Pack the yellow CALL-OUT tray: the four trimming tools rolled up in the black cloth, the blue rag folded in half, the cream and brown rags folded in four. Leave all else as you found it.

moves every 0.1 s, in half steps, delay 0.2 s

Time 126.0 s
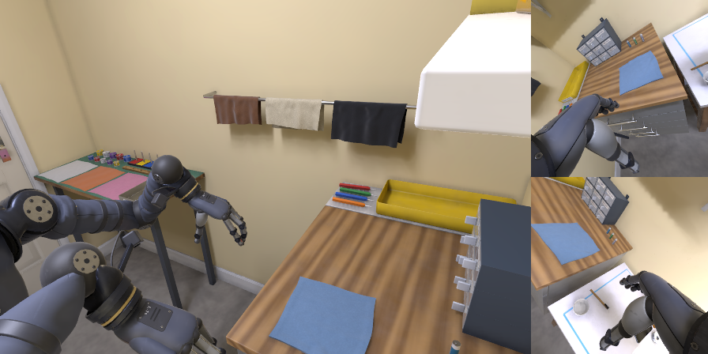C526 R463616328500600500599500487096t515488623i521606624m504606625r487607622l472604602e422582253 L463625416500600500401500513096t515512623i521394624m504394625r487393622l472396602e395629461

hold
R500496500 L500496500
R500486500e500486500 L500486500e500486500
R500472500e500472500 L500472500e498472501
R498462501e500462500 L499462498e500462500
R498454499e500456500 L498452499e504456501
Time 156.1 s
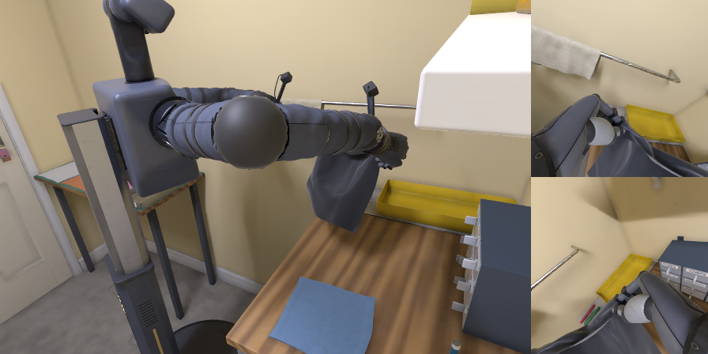C526 R570581441495554584598517495000t515541625i522550626m505547625r488547622l472549609e496533347 L541581484576556467470485406000t513454623i522447626m503449625r488453622l472451609e464564546

R470498462501518502500 L505496480498520501500
R471496462501520502500 L505496478498520501500
R471496462501520502500 L506496476500520500500e498480509
R472498464500520500500 L507496478501520502500e500466508
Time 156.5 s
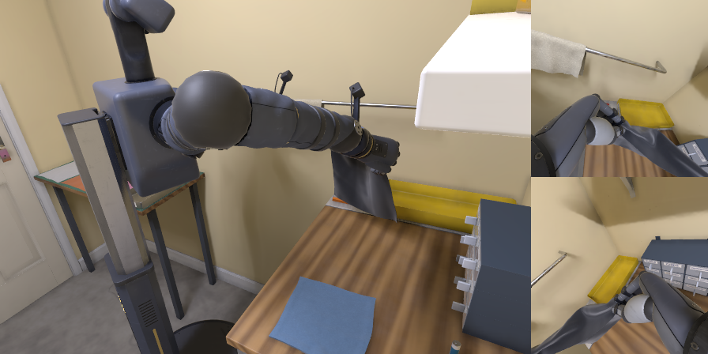C526 R564581433507554584596518481000t515542625i522550626m505547625r488547622l472549609e485525344 L541581479570556455456484412000t513454623i522447626m503449625r488453622l472451609e463564548

R470498464498520501500 L505496480501520502500e500476506
R470496464499518502500 L505496480498520501500e498488507
R471496466499518502500 L507496478498520501500
R472498470501518502500 L507496478501518502500
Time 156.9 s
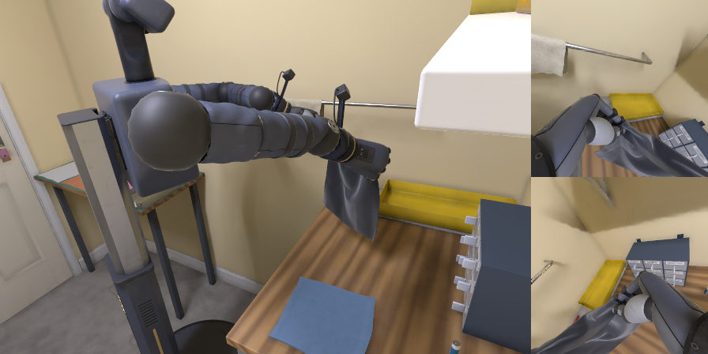C526 R558580424519554582592518466000t515542625i522550626m505547625r488547622l472549609e473528340 L543580474561557445444483419000t513453623i522447626m503449625r488453622l472451609e463559550

R483498482 L504498484500512500500
R494500493500504500500 L500500494500504500500
hold
L501500502
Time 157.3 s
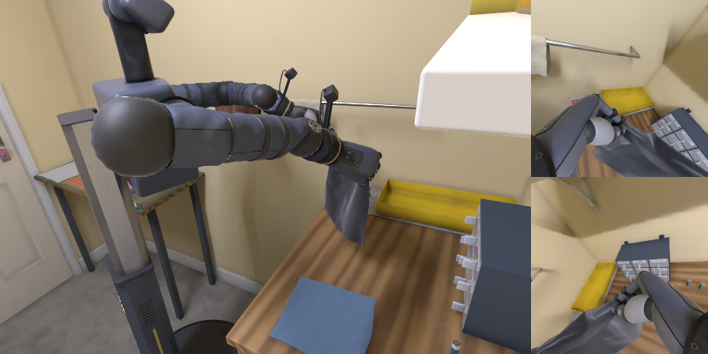C526 R554579419527554579588519457000t515542625i522550626m505547625r488547622l472549609e463528338 L543579469555557439435483426000t513453623i522447626m503449625r488453622l472451609e463558550

hold
hold
hold
hold
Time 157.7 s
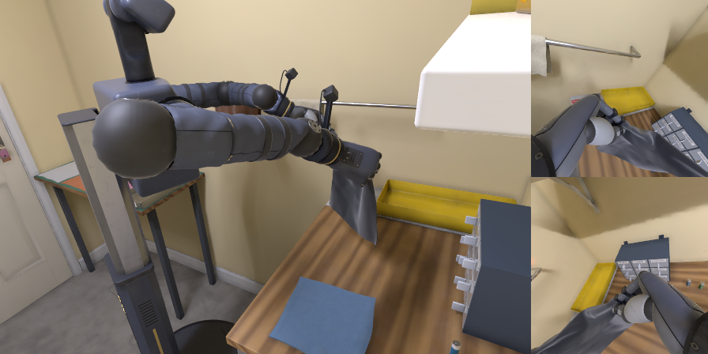C526 R554579419527554579588519456000t515542625i522550626m505547625r488547622l472549609e463529338 L544579470555557439436483426000t513453623i522447626m503449625r488453622l472451609e463558550

hold
hold
hold
hold
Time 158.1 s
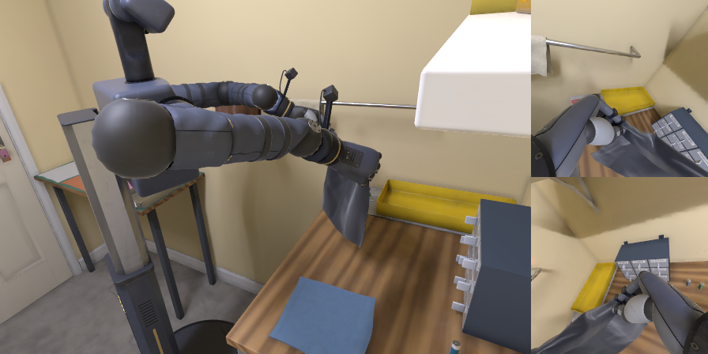C526 R554579419527554579588519457000t515542625i522550626m505547625r488547622l472549609e463529338 L544579470555557439436483425000t513453623i522447626m503449625r488453622l472451609e463558550

hold
hold
hold
hold
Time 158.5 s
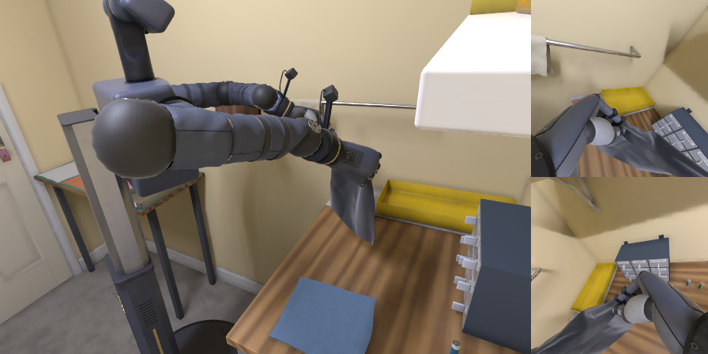C526 R554579419527554579588519457000t515542625i522550626m505547625r488547622l472549609e463529338 L544579470555557439436483425000t513453623i522447626m503449625r488453622l472451609e463558550

hold
hold
hold
hold
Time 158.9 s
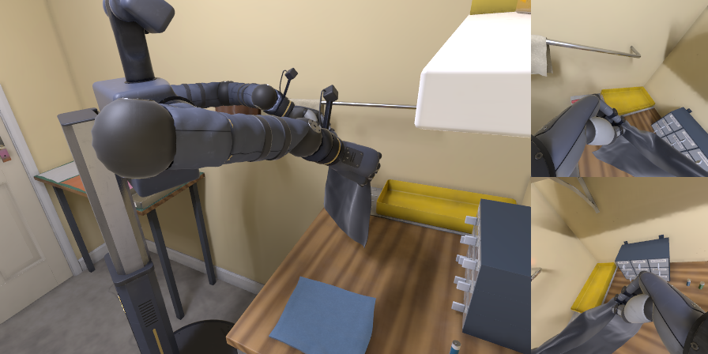C526 R554579419527554579588519457000t515542625i522550626m505547625r488547622l472549609e463529338 L544579470555557439436483425000t513453623i522447626m503449625r488453622l472451609e463558550

hold
hold
hold
hold
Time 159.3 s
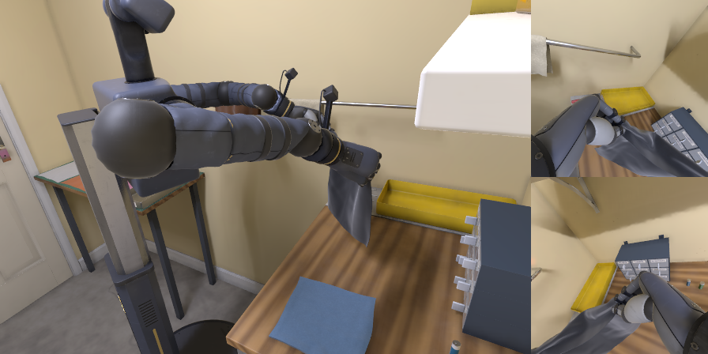C526 R554579419527554579588519457000t515542625i522550626m505547625r488547622l472549609e463529338 L544579470555557439436483425000t513453623i522447626m503449625r488453622l472451609e463558550

hold
hold
hold
hold
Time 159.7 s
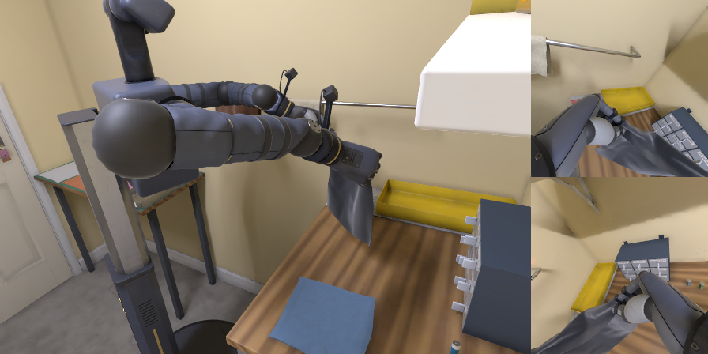C526 R554579419527554579588519457000t515542625i522550626m505547625r488547622l472549609e463529338 L544579470555557439436483425000t513453623i522447626m503449625r488453622l472451609e463558550

hold
hold
hold
hold
